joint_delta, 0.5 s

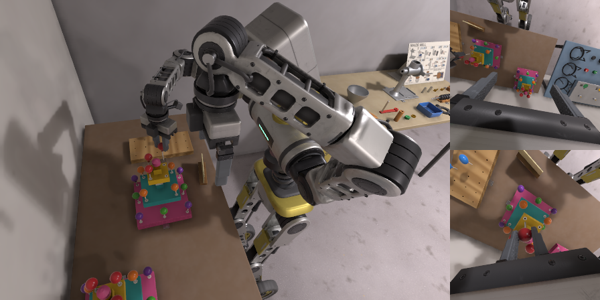R joints 98 40 -86 106 99 -97 22, 418 -142 305, 0 0 -100, -71 71 0, 26. L joints 166 30 -130 79 148 -112 37, 345 209 606, 0 0 -100, 0 100 0, 110. Torso joints 464. Base. Camera 451 529 962, -27 -65 -71, -95 29 9

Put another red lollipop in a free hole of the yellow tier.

R461506482513460534502497 B500500500
